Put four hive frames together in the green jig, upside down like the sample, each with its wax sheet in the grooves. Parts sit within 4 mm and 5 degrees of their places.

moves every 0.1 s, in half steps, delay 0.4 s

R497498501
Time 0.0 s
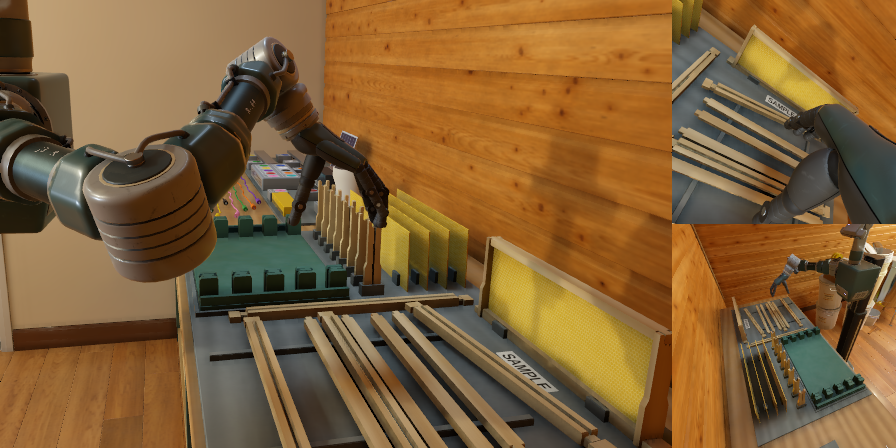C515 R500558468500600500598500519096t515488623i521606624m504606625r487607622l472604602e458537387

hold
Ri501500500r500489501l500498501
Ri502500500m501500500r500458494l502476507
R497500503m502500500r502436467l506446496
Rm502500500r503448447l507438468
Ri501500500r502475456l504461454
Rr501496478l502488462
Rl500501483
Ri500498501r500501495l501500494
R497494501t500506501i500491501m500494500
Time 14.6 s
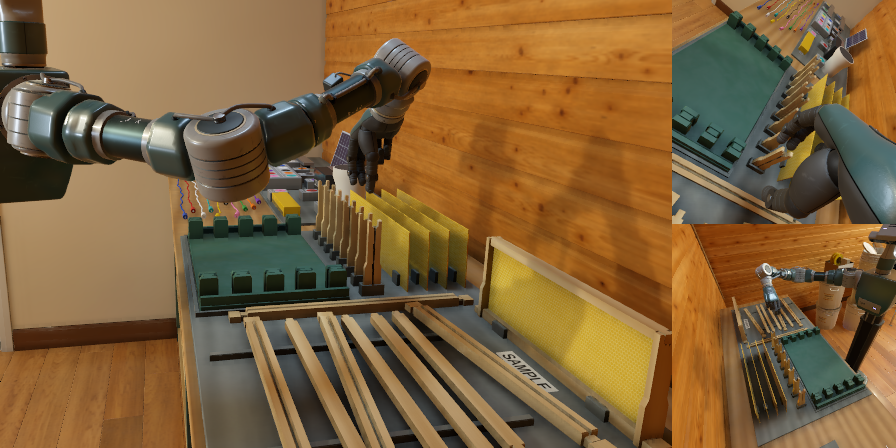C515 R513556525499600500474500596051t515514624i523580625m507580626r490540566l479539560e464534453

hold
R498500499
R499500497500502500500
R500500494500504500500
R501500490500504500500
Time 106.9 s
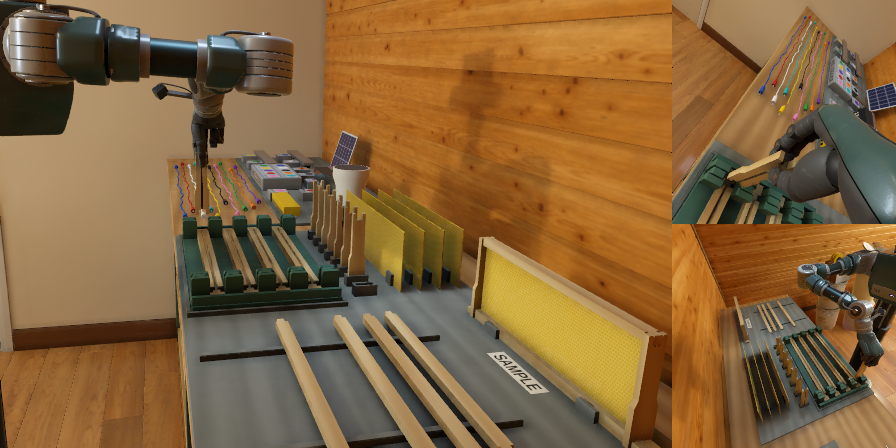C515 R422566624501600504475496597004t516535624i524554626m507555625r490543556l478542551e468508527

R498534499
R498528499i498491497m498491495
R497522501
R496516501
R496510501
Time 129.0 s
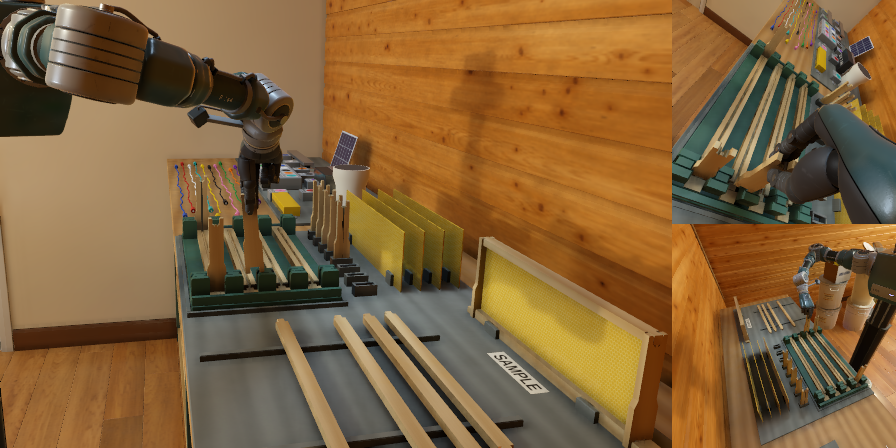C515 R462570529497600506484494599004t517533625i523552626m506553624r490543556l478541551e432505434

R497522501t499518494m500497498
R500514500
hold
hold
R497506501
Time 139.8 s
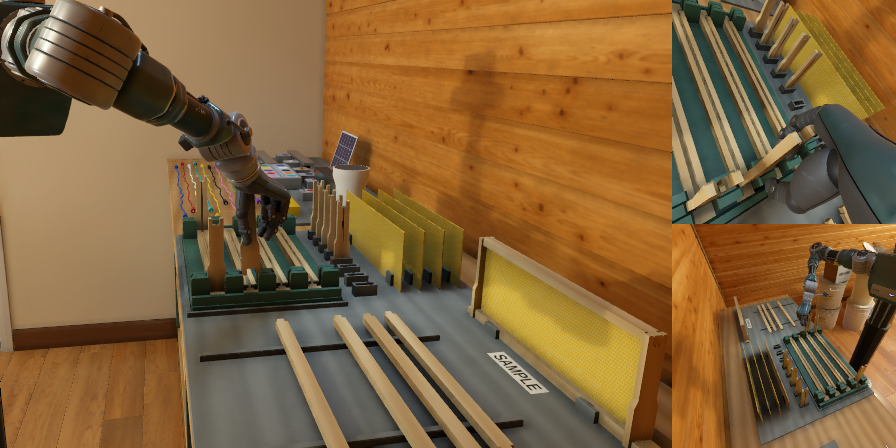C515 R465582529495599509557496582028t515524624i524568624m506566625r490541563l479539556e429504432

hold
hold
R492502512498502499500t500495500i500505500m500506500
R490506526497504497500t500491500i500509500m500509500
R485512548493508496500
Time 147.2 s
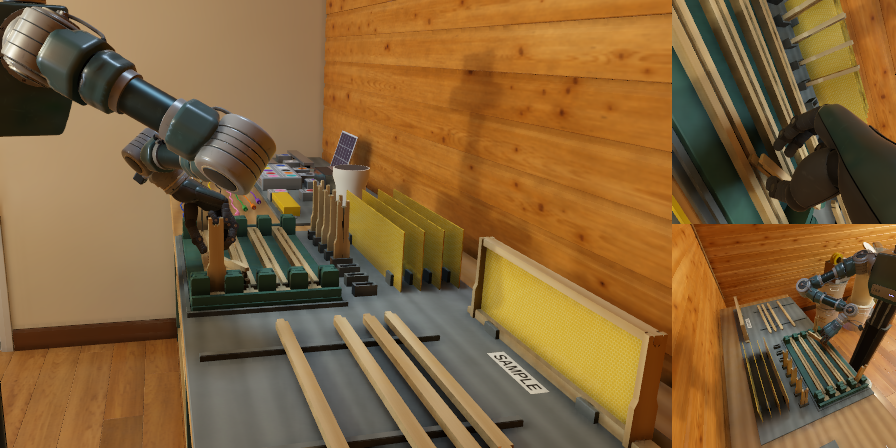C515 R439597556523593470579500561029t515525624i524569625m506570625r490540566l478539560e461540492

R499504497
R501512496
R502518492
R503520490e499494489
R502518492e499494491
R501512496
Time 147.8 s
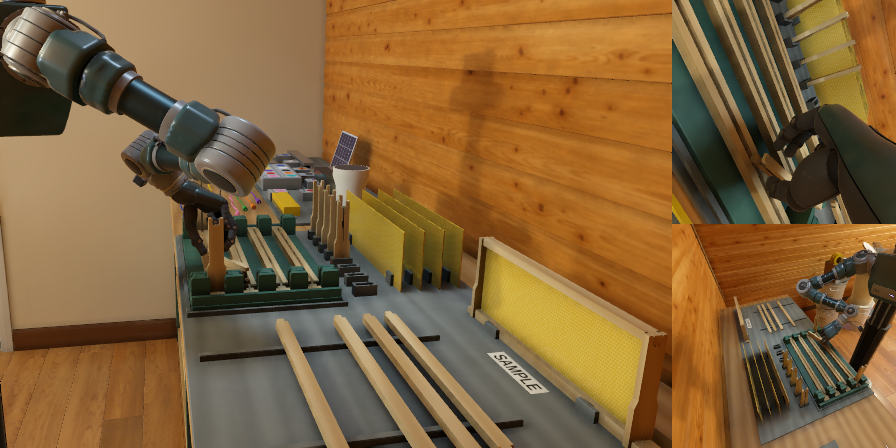C515 R439598556523593470579500561029t515525624i524569625m506570625r490540566l478539560e461541492

R499508497
R498502499
hold
hold
hold
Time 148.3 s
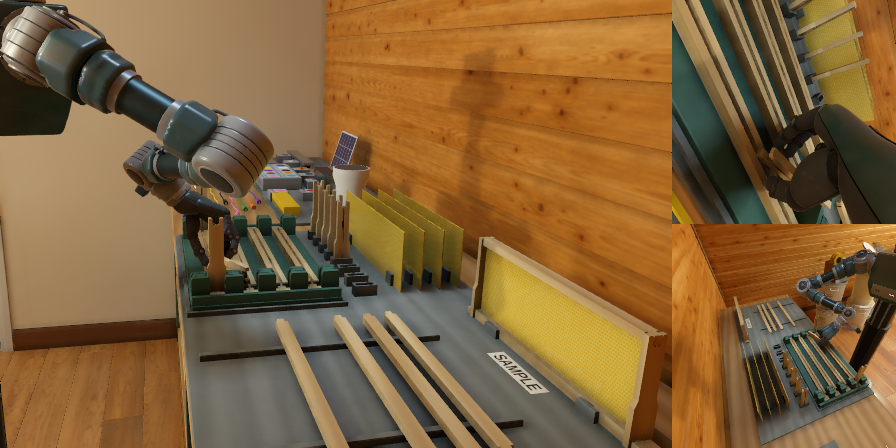C515 R441602554523593470579500561029t515525624i524569625m506570625r490540566l478539560e461541490

Rt500503500i500497500m500497500
Rt500505500i500495500m500495500
Ri500495500m500495500
Rt500504500i500494500m500495500
Rt500504500i500494500m500495500
Ri500494500m500495500
Rt500504500i499494500m500495500
Rt500504500m500495500
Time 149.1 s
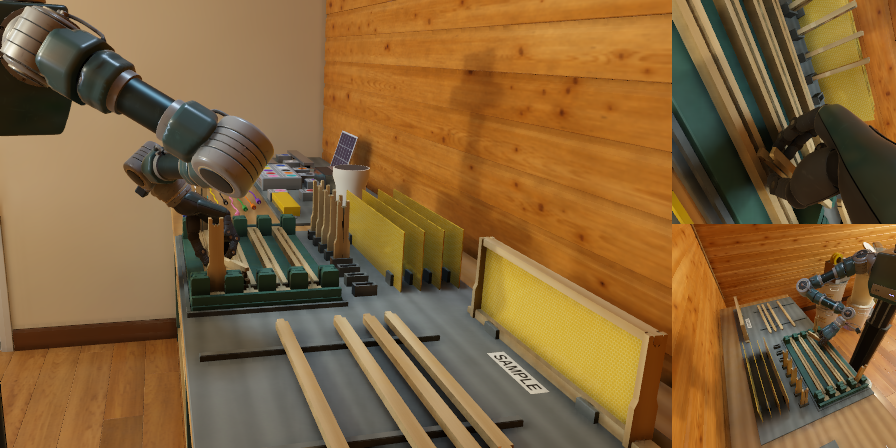C515 R441603554523593470579500561021t515529624i524565626m506565625r490540566l478539560e460541490

Rt500504500i500500499m500495500
Rt500504500m500495500
Rt500503499i500495499m500498499
Rt501509497i499492499m500495497r500500498l501501498
Rt502515494i498489497m499492495r500500497
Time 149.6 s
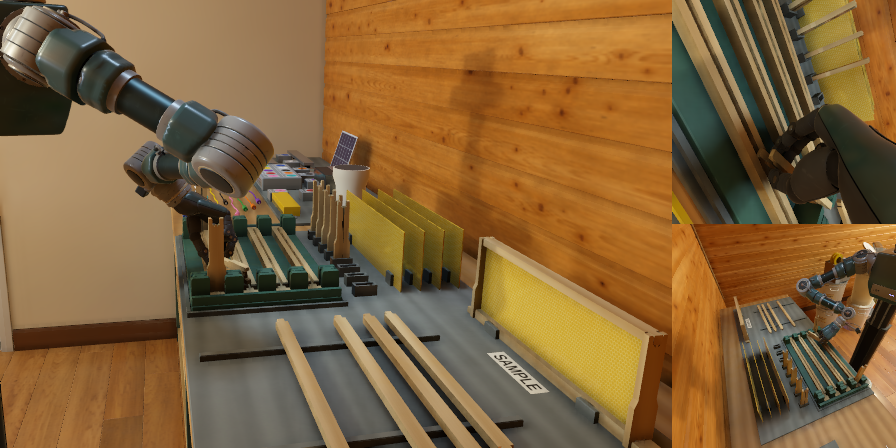C515 R441603554523593470579500561009t515534624i524558626m506558626r490540566l478539560e460541490

Rt502516494l501501497
Rt502516494i497489496m499491495r500500497
Rm500491496r500500497l500500498
Rl500500498
Rr500500497l500500498
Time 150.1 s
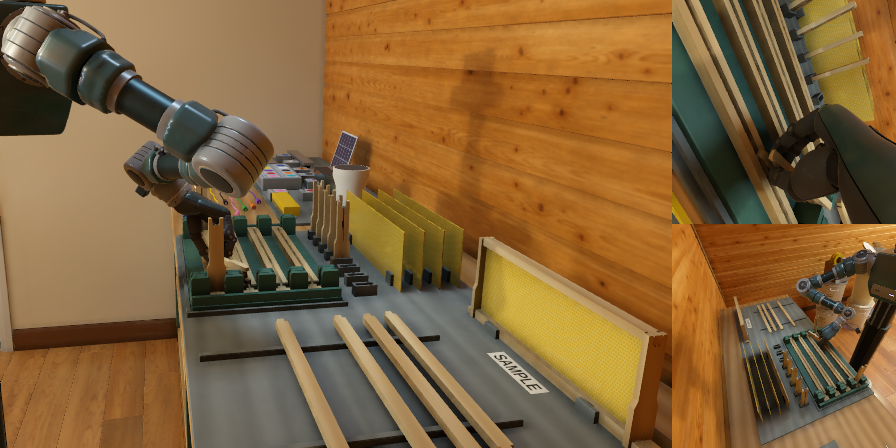C515 R441602554523593470579500561005t515536624i524557626m506557625r490540564l479540558e460541490

hold
Rr500501497l500501498
hold
hold
Rr500501498l500501498
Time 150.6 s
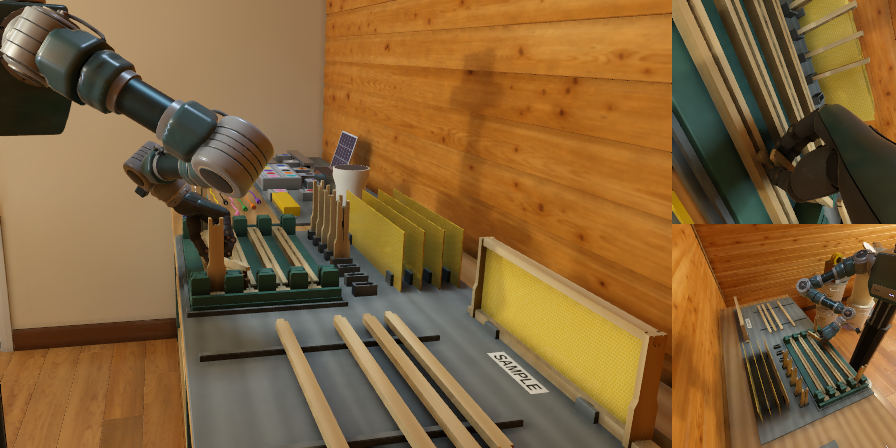C515 R441603554523593470579500561004t514537624i523556626m506556625r490540560l479540555e460541490

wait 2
R497492501r499501499
R497484501
R499478502
R501472503
R502470501
R500470500
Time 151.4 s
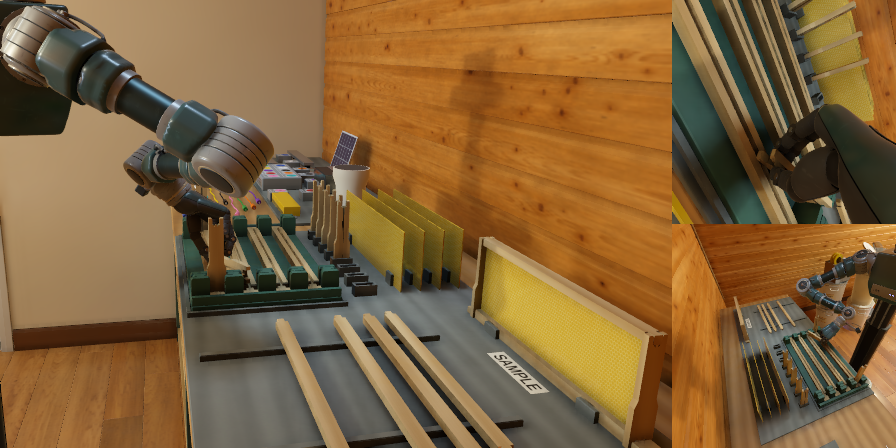C515 R441602554523593470579500561004t515537624i523556626m506556625r490542556l478542551e461541490

R497474501
R499480502
R499490502
hold
hold
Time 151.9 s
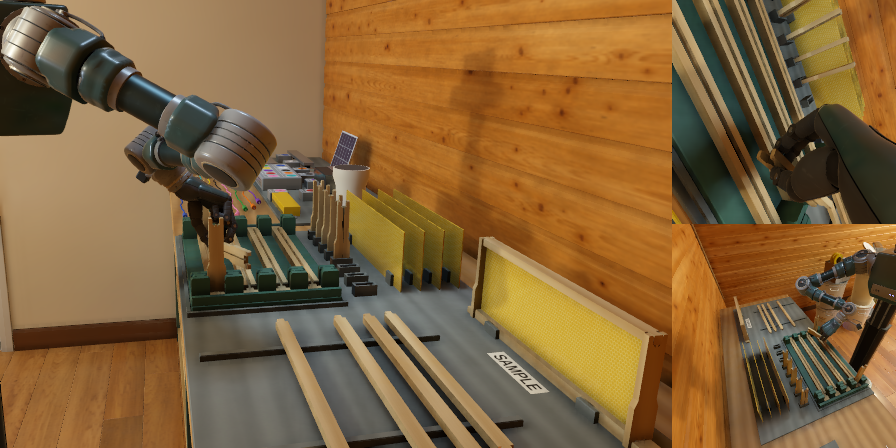C515 R442594554523593470579500561004t515537624i523556626m506556625r490542556l478542551e462538489

R504490501
R516480503501498503500
R532464504502496507500e511452466
R549448505503494511500
R564432510504492514500
R573424509505490516500
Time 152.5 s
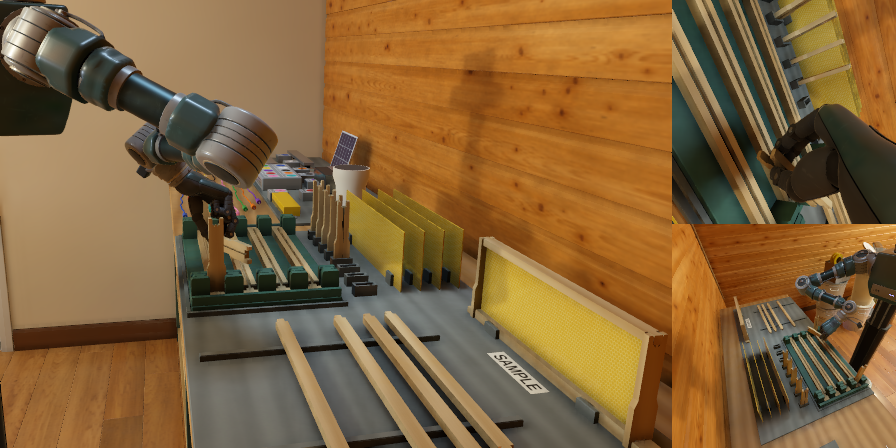C515 R442592554523593470579500561004t515537624i523556626m506556625r490542556l478542551e462537489

R575420507507490519500
R572422504507488523500
R561432499510484526500
R547446492512482529500
R528464484511482531500
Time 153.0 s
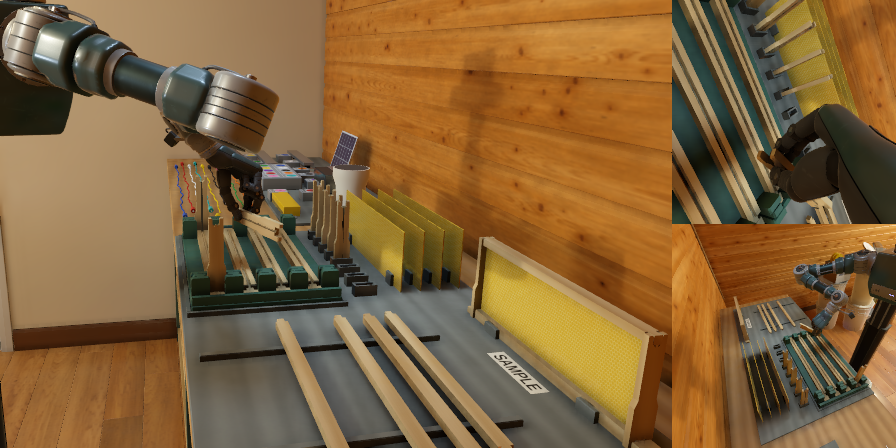C515 R457578556514595474575507566004t515537624i523556626m506556625r490542556l478542551e464521476

R514480481510482533500
R500494479510482533500
R495500477511482531500
R491502476511482531500
R491502474510482533500
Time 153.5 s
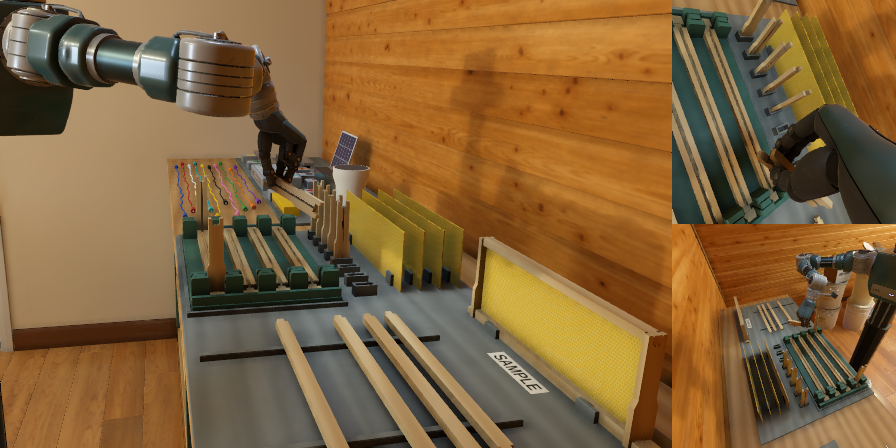C515 R471562555493598483562517577004t515537624i523556626m506556625r490542556l478542551e458510462

R493504475510482533500
R493506477510482533500t503515495
R490504478511482531500
R491504476511482531500
R491504476510482533500e501508503
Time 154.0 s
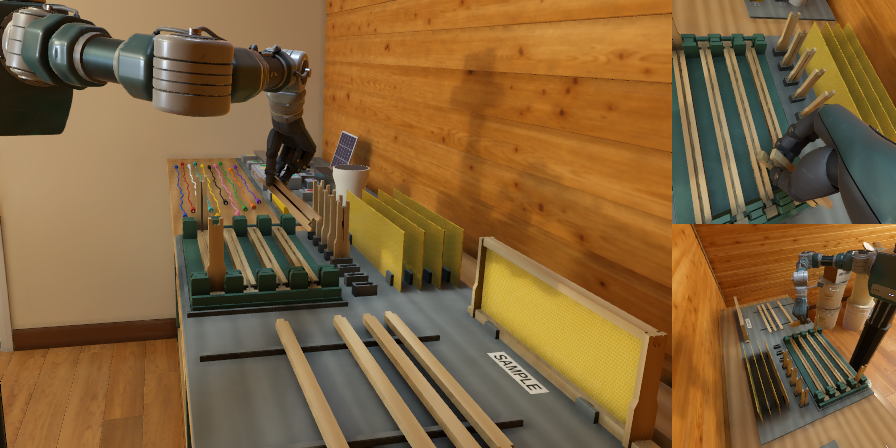C515 R470562549467594490542525587004t515537624i523556626m506556625r490542556l478542551e453510454

R490504478510482533500e506508508
R492504479511482531500
R492506479511482531500
R490506478510482533500
R491506476509482532500
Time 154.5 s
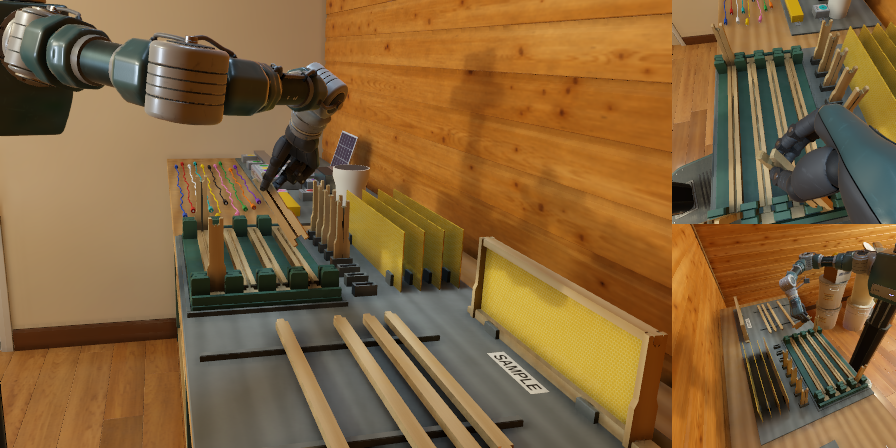C515 R468563543442581491520524595004t515536624i523556626m506556625r490542556l478542551e452512453

R490506478509482530500
R490506478511482531500
R490506478511482531500
R492506480509482530500
R492506485507486525500
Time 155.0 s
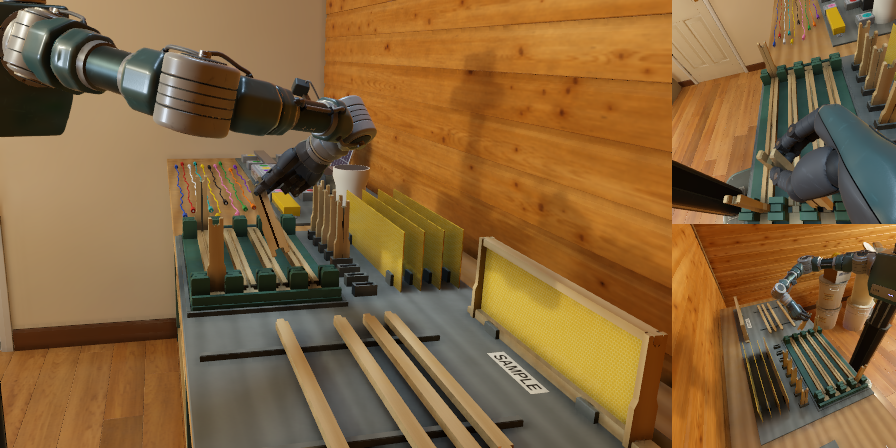C515 R466563536423562488498517599004t515536624i523556626m506556625r490542556l478542551e454516457

R491508489505490518500
R492512491503492511500
R495514496
R498510499
R497504501500500500500
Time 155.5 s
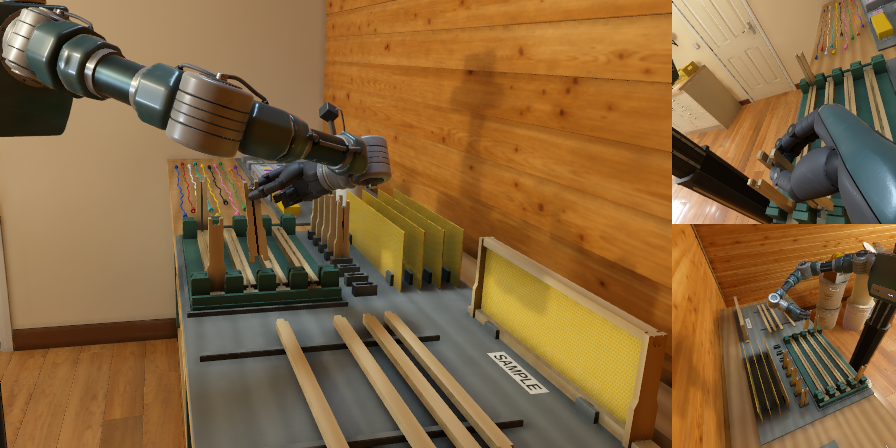C515 R464564531411541480480505598004t515536624i523556626m506556625r490542556l478542551e457523463

R496500501
hold
hold
hold
R497500501499500502500
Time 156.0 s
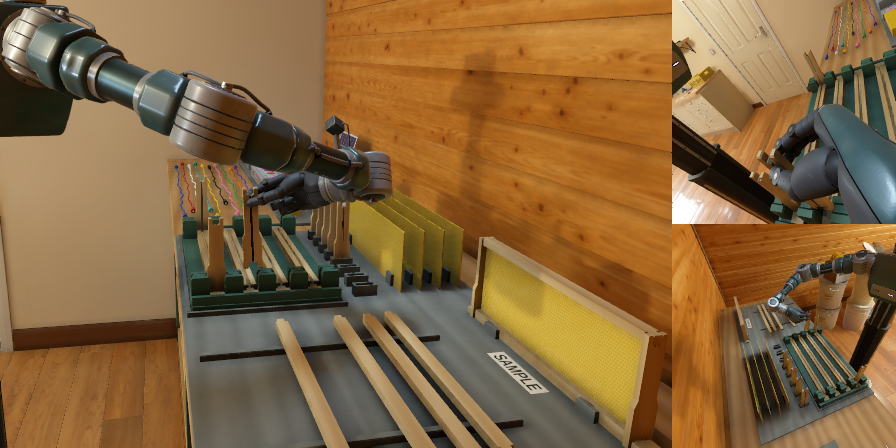C515 R463567529410536477476502597004t515536624i523556626m506556625r490542556l478542551e457525465

R497502503499498504500
R497504503499498504500
R497506503499500504500
hold
hold
hold
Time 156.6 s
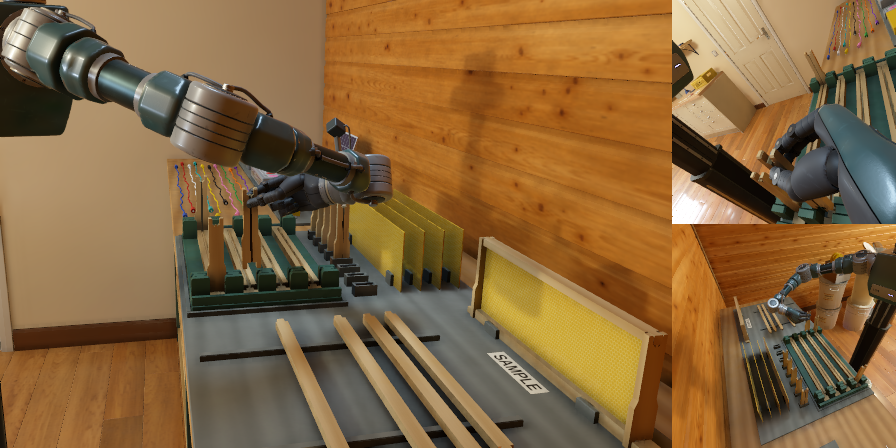C515 R463567529409535476476502597004t515536624i523556626m506556625r490542556l478542551e458526466

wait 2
R498500499
R498506499
R497514501
R496518501
R496516501
R497510501
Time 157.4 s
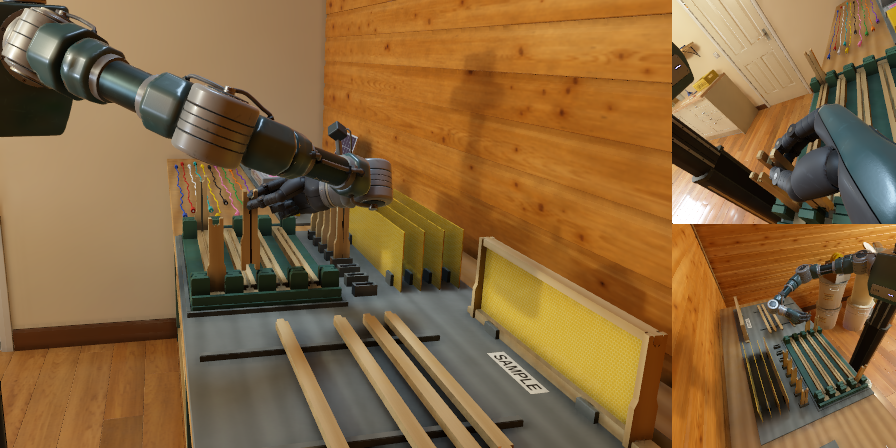C515 R463568529409533477476502597004t515536624i523556626m506556625r490542556l478542551e458527467

hold
hold
hold
hold
R496508501e503496505
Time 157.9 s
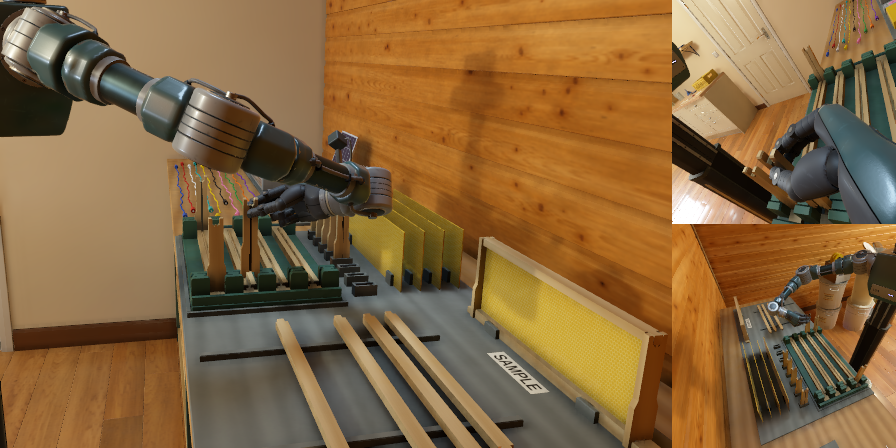C515 R464572529409533477476502597004t515536624i523556626m506556625r490542556l478542551e458528468

R496516501501500498500t503514495i498489496
R497526501
R497530501501500498500
R497526501
R496520501
R496510499
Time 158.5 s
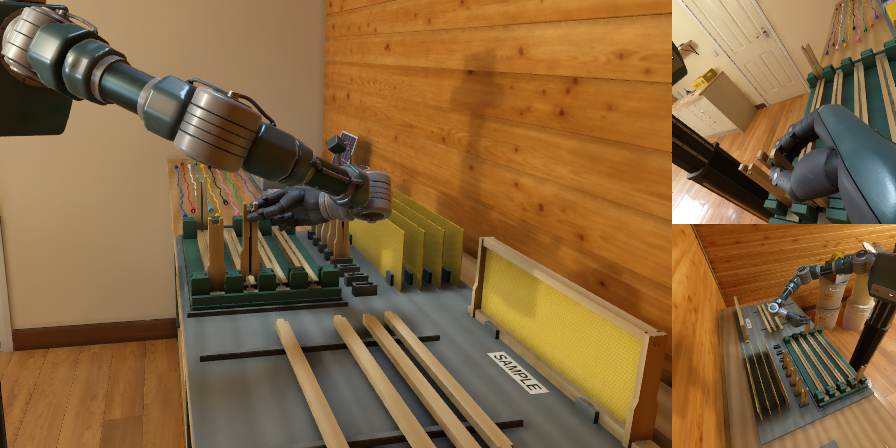C515 R463575529409534477476502597004t515536624i523555626m506556625r490542556l478542551e458528469

hold
hold
hold
Rt501508498i499495498m499496498
Rt500501500i500500501m500499500
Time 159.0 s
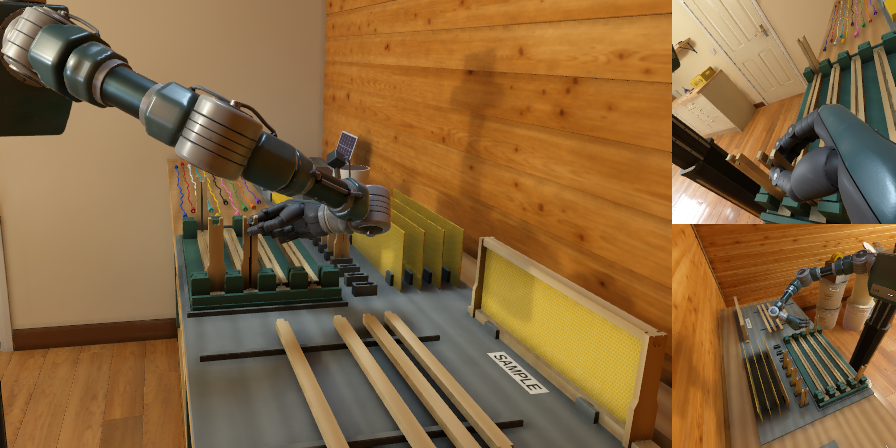C515 R463580529409534477476501597004t515536624i523555626m506556625r490542556l478542551e458531471

Rt500499500i500501500m500501500
Rt500499500i500501500m500502500
Rt500498499i500502499m500502499
Rt501498500i500503500m500503500
Rt501492500i500511499m500509500r500500503l501498502
Rt500488500i500514499m500513500r500499504l500499503
R497500501t500491500r500498507l501498506
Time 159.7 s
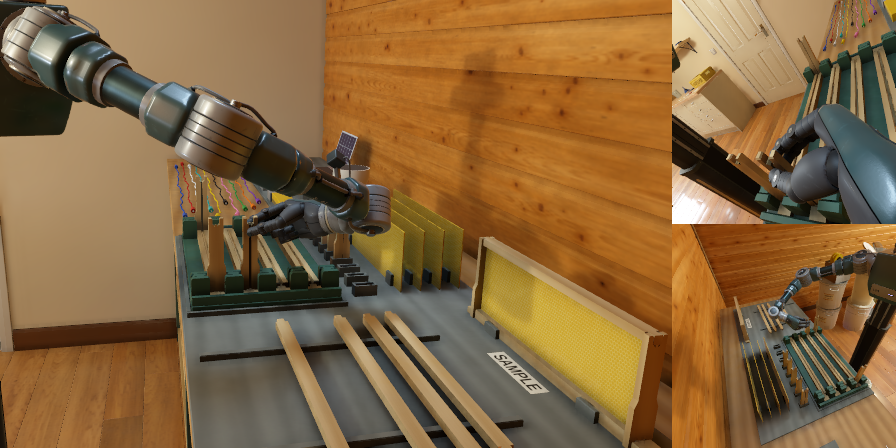C515 R463580529409534477476501597008t514534624i524556626m506557626r490542556l478542551e458531471

Ri500506500
Rr500500504l500500502
Rr500500502l500500502
Rr500500502
hold
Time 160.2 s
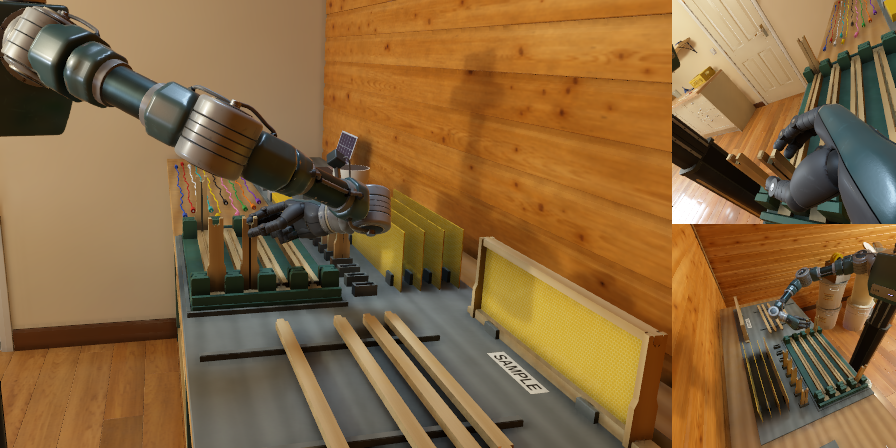C515 R464580529409534477476502597031t515523624i524570625m506570625r490541560l478540554e458531471

Rr500500502l501500501
Rl501500501
R496498501501500498500
R496496501502500494500
R497492501504500489500
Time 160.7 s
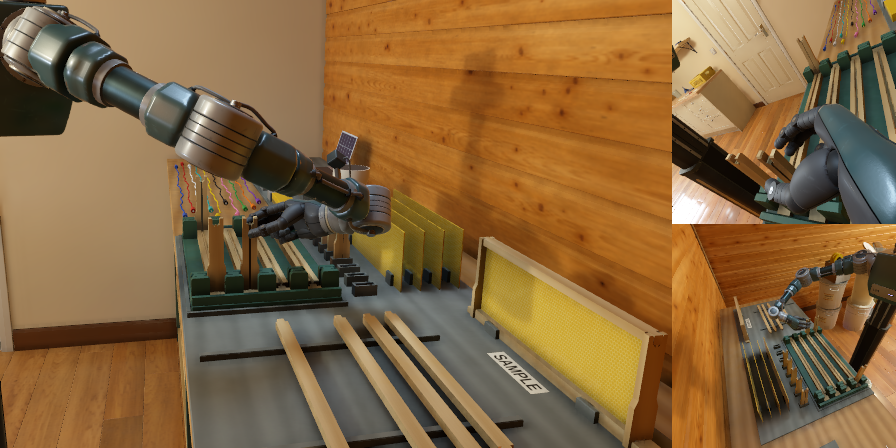C515 R464580529409534477476501597034t515522624i524571625m506571625r490541565l478539558e458531471

R497488501506500481500
R496484501507500473500
R496482501508500467500
R494482500509500465500
R494482500509500465500
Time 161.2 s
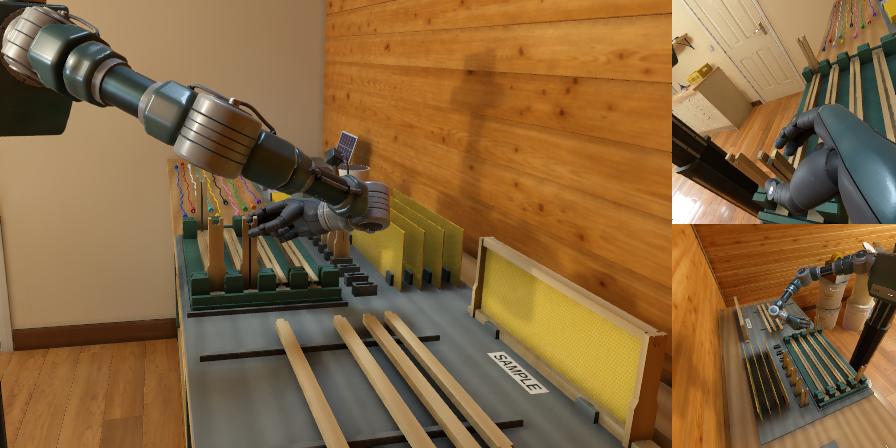C515 R464580529411538477476501597034t515522624i524571625m506571625r490541566l479539559e458530469

R494482500510500463500
R494482500510500463500
R492482499510500463500
R490484499509500465500
R490484497511498466500
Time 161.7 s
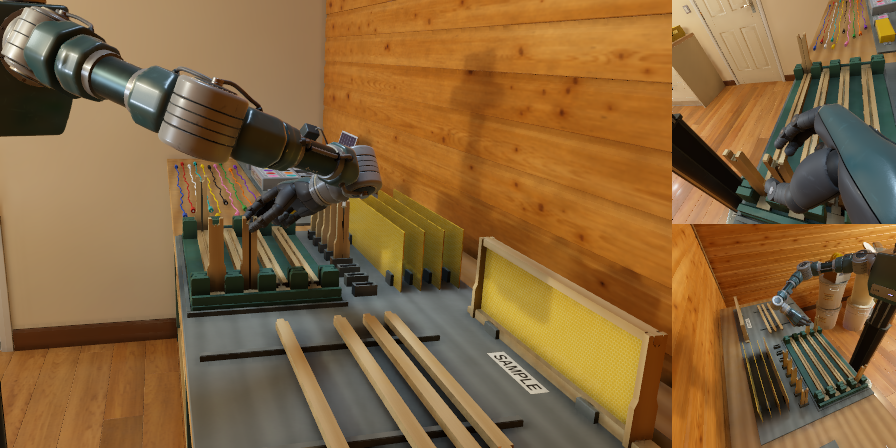C515 R464577529425564481476501597034t515522624i524571625m506571625r490541566l479539559e455523460

R490486497511498466500
R490486499510500463500
R490486499510500463500
R488486498509500465500
R489488496509500465500
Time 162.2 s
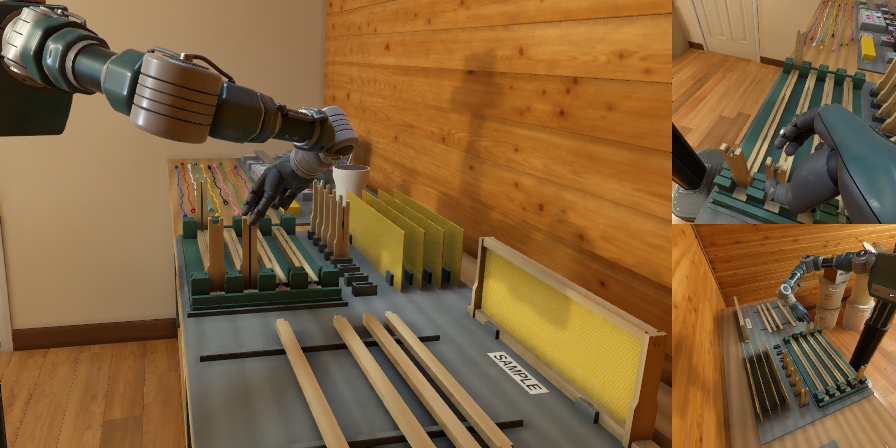C515 R463573529451586487475500597034t515522624i524571625m506571625r490541566l479539559e448516449

R490488497508500467500
R492490499507500471500
R492492499507500477500
R494494500505500485500
R496496501502500492500
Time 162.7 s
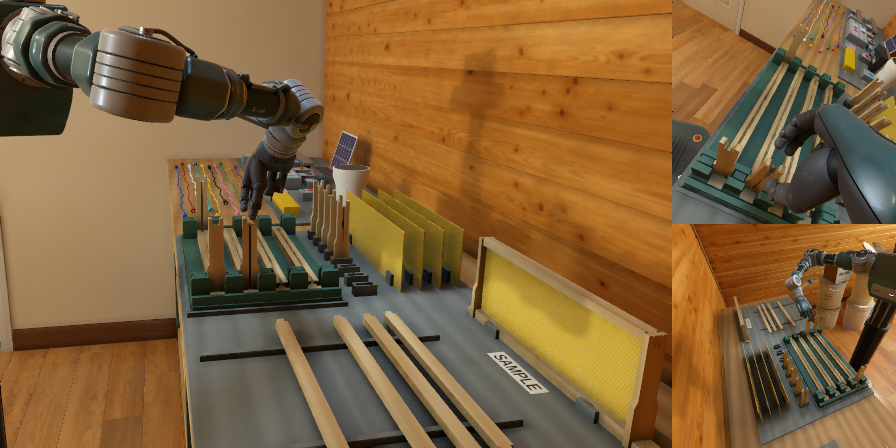C515 R462570529482598495475500597034t515522624i524571625m506571625r490541566l479539559e439509440

hold
R497500501
hold
hold
R496508501t500504500i500496500m500495500
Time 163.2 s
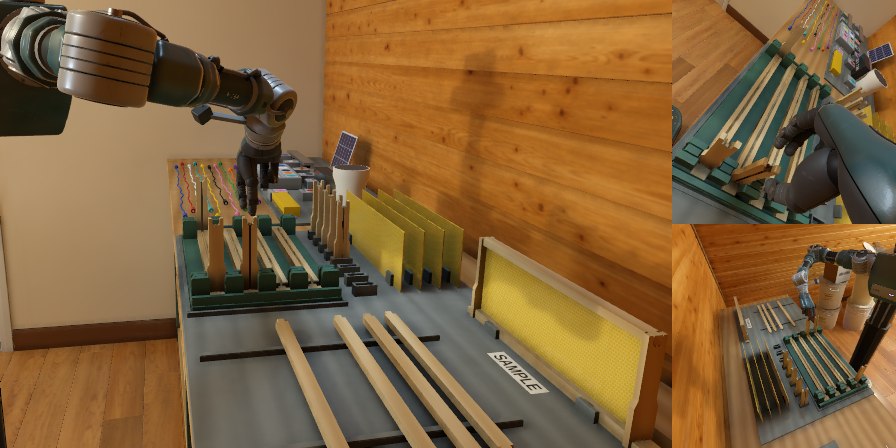C515 R462569528500600500475500597034t515522624i524571625m506571625r490541566l479539559e434505436

R496520501
R496534501t500504500i500496500m500495500
R497540501t500504500i500496500m500495500
R497534501i500496500m500495500
R497526501t500503500i500495500m500495500
R496514499t500504500i500495500m500495500
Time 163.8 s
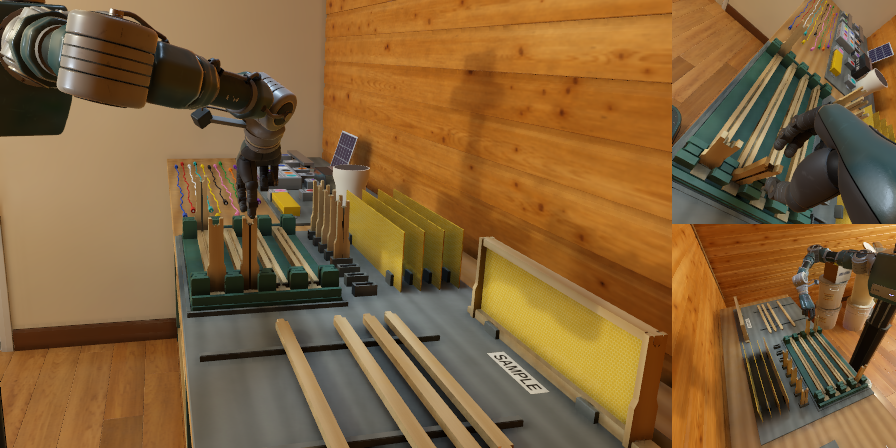C515 R462571528500600500475500597028t515525624i524569625m506568625r490541566l479539559e434506436

Ri500495500m500495500
Rt500504500i500495500m500495500
R497498503t500504500i500495500m500495500
Rt500504500i500495500m500499500
Rt500504500i500495500
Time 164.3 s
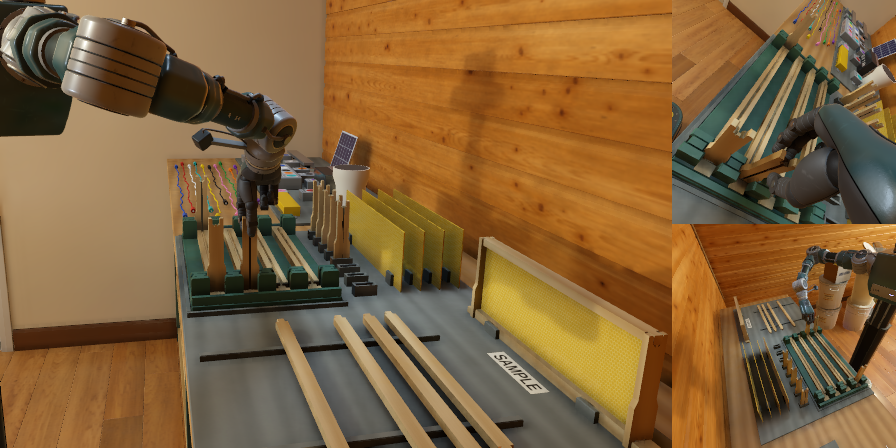C515 R462579528500600500475500597017t515529624i524562625m506561625r490541566l479539559e435508437

Rt499500500i500498500m500499499
R498496499t500506498i499497498m500495498r500500499
R498488499t501512496i498494497m500492497r500500497l500500497
R497474501t502517494i498491496m499491496
R496450501r500500497l501500497
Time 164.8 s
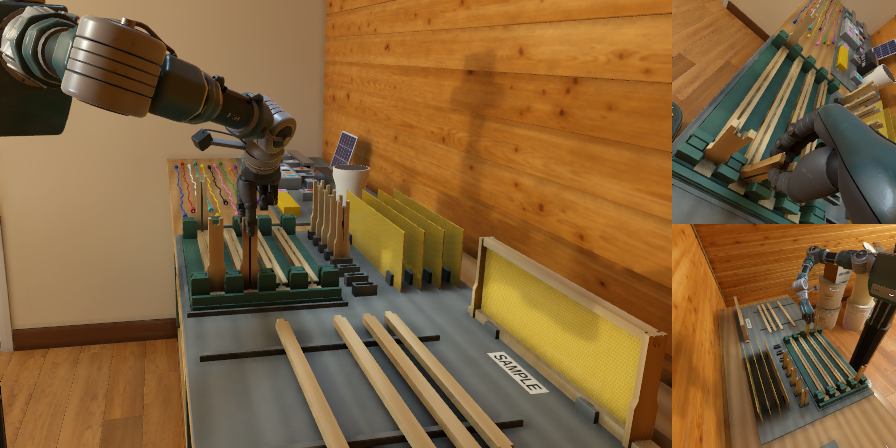C515 R462579528500600500475500597007t515534624i524556626m506557626r490541566l479539559e435508437

R496432501m499492496r500500497l501501498
R493432508l501501498
R491446520r500500497l500500498
R486470544l500500498
R480488569r500501497l500500498e546518534
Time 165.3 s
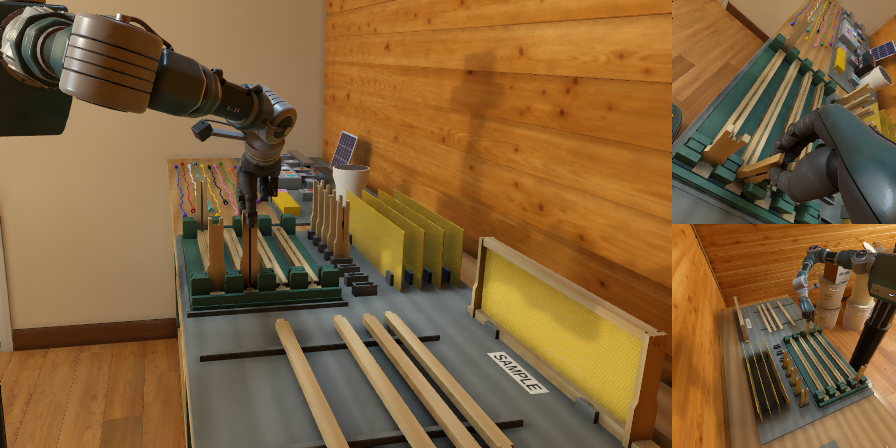C515 R462573528500600500475500597004t515536624i524555625m506555625r490541563l479539557e434506436

R475498591
R471500604r500501497l500501498
R467502609
R467500609
R467500609r500501499l500501499
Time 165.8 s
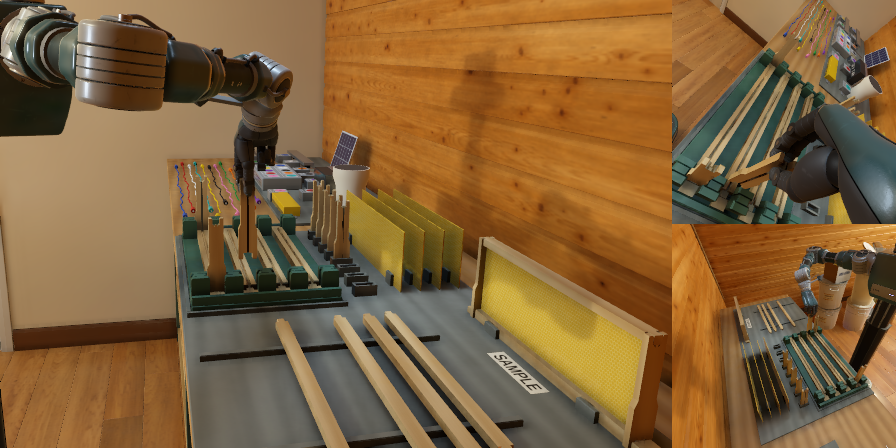C515 R459562537500600500475500597004t515536624i524555625m506555625r490541560l479540553e439507439

R467500609503500499500
R467500609e547520601
R468500607e540514603
R468498607
R468498607
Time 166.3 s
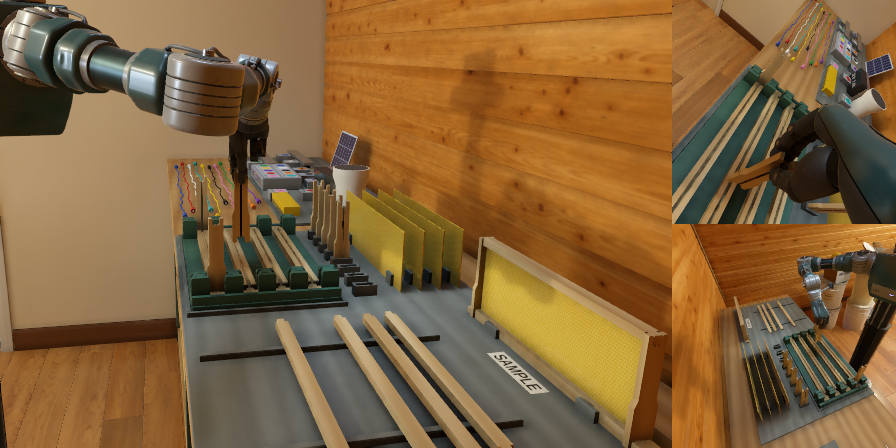C515 R452562565500600500474500597004t515536624i524555625m506555625r490542557l478541551e457516462

R468498607
R468500607502502501500
R466500607
R467500603e494500603
R473498590503500499500
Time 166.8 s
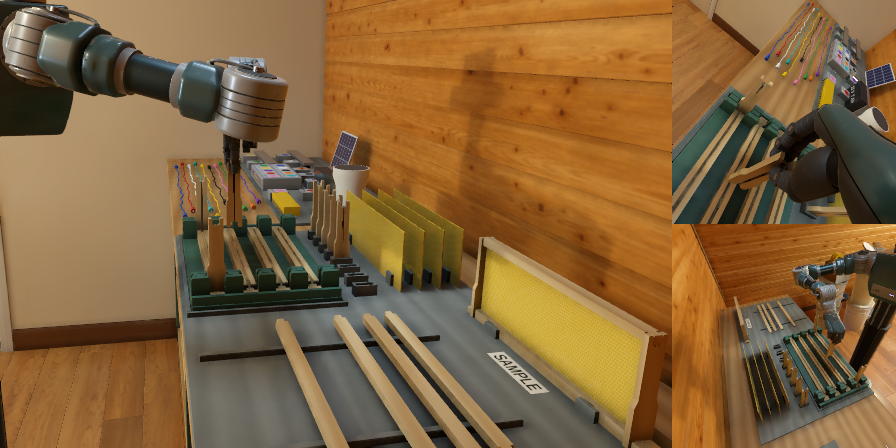C515 R444563594500600500474500597004t515536624i524555625m506555625r490542556l478542551e468521491

R479500571
R485506541
R491512520
R496510507
R497504501
